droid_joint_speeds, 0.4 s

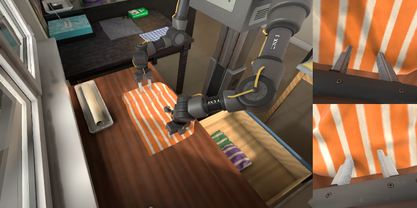R joints 10 -6 7 78 -64 -84 -30, 440 -137 820, 2 21 -98, 100 -6 1, 50. L joints 51 32 -89 76 -55 -20 31, 465 237 818, 0 -14 -99, -100 5 0, 51. Torso joints 940. Camera 783 602 1606, -32 -57 -76, -86 51 -1

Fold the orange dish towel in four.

[0.00, 0.03, -0.06, -0.02, 0.05, 0.05, 0.00, 0.54, -0.01, -0.01, -0.01, -0.03, 0.02, 0.00, -0.02, 0.54, 0.000]
